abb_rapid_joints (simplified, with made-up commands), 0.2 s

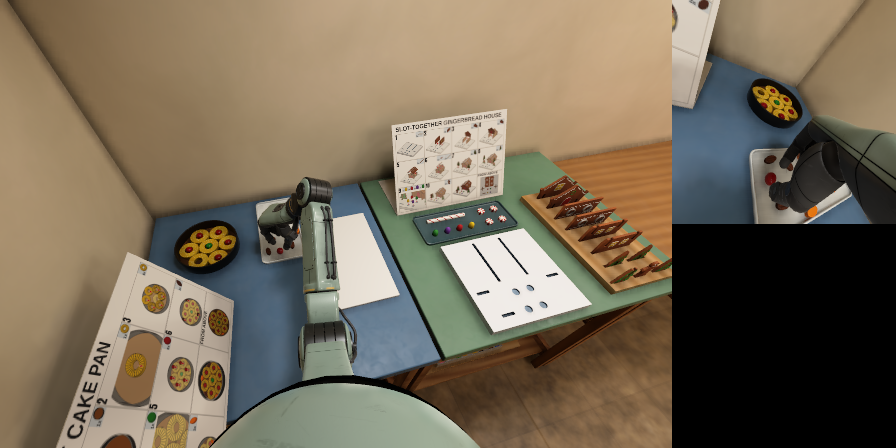R joints -10 30 85 31 -94 -51, 661 216 53, 0 0 -100, 36 93 0, 13, tips 19 33 149, 20 79 150, 8 52 89, -13 48 80. Torso joints 668. Base. Camera 109 5 766, 67 5 -74, 7 -100 0
MoveAbsJ [-9.7,30.4,85.0,31.3,-93.8,-51.3], v10, fine, tool0;
g_MoveTo 13.5;
Set_thumb [19.3,33.1,149.2];
Set_index [20.2,79.0,150.4];
Set_middle [8.4,52.3,89.4];
Set_ring [-13.5,48.5,79.8];
Set_torso [667.8];
Set_base [0.0,0.0,0.0];

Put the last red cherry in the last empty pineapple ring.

MoveAbsJ [-9.9,29.4,83.8,31.1,-91.8,-52.3], v100, fine, tool0;
g_MoveTo 15.0;
Set_thumb [18.9,31.7,149.1];
Set_index [19.8,80.4,150.4];
Set_middle [8.3,52.4,89.0];
Set_ring [-13.5,48.5,79.9];
